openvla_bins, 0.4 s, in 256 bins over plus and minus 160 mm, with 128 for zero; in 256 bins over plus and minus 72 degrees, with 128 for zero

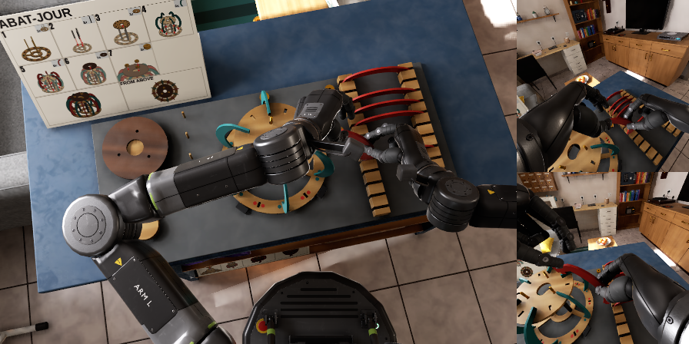R 219 -54 975, -61 -2 79, 28 -94 19, 0, tips 14 39 125, 24 54 126, 6 55 125, -10 43 56, -22 42 51. L 158 -88 899, 49 20 85, -15 98 -14, 20, tips 15 -29 124, 23 -64 126, 6 -64 125, -10 -40 66, -21 -39 60. Base. Camera 1165, -1 -27 -96

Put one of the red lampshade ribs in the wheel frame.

128 128 128 128 128 128 0 128 128 128 128 128 128 128 128 128 128 128 128 128 128 128 129 129 129 128 128 128 53 128 128 128 128 128 128 128 128 128 128 128 128 128 128 128 128 128 128
